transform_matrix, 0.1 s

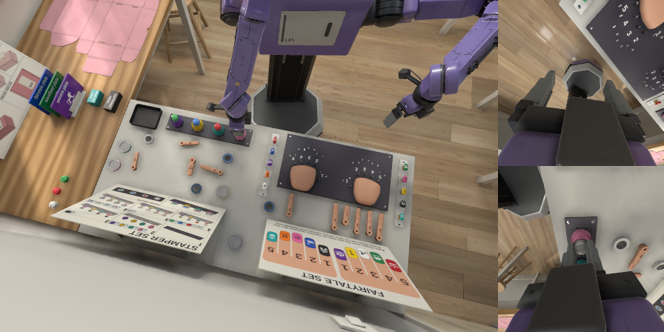R 412 -231 66, 0 0 -100, 100 -4 0, 22. L 400 308 165, 0 0 -100, 41 -91 0, 94. Base. Camera 826 -157 984, -29 -3 -96, -3 100 -3
right matrix: 0.036 0.999 -0.003 0.412 0.999 -0.036 0.000 -0.231 -0.001 -0.003 -1.000 0.066; gripper: 0.022
left matrix: 0.913 0.407 0.002 0.400 0.407 -0.913 -0.001 0.308 0.002 0.002 -1.000 0.165; gripper: 0.094
base: 0.000 0.000 0.000

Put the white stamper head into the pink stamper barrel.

right matrix: 0.036 0.999 -0.002 0.412 0.999 -0.036 -0.001 -0.231 -0.001 -0.002 -1.000 0.064; gripper: 0.040
left matrix: 0.913 0.407 0.002 0.400 0.407 -0.913 0.000 0.308 0.002 0.001 -1.000 0.165
